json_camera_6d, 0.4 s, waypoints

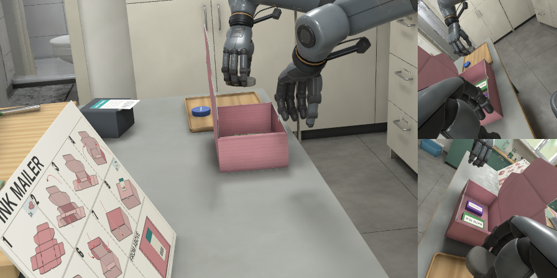R 90 -159 1617, 6 94 34, -31 34 -89, 36, tips 17 19 124, 26 71 124, 6 72 124, -15 69 121. L 194 -47 1251, 7 94 34, 31 31 -90, 31, tips 17 -23 124, 26 -71 124, 6 -71 124, -15 -71 121. Base. Camera 1321, -7 -94 -35
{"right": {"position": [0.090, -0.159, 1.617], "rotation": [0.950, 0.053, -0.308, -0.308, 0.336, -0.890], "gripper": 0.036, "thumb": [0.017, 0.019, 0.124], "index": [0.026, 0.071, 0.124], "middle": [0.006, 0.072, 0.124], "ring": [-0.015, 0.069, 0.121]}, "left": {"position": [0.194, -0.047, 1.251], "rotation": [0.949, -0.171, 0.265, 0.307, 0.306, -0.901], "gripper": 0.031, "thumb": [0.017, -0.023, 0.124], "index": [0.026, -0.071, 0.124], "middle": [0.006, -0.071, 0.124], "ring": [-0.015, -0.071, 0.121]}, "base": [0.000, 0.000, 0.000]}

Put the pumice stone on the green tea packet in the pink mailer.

{"right": {"position": [0.098, -0.098, 1.466], "rotation": [0.997, -0.082, 0.016, 0.042, 0.329, -0.944], "gripper": 0.021, "thumb": [0.020, 0.053, 0.113], "index": [0.024, 0.053, 0.119], "middle": [0.006, 0.062, 0.121], "ring": [-0.015, 0.065, 0.120]}, "left": {"position": [0.194, -0.046, 1.251], "rotation": [0.949, -0.173, 0.265, 0.307, 0.307, -0.901], "gripper": 0.031, "thumb": [0.017, -0.023, 0.124], "index": [0.025, -0.071, 0.124], "middle": [0.006, -0.071, 0.124], "ring": [-0.014, -0.071, 0.121]}, "base": [0.000, 0.000, 0.000]}
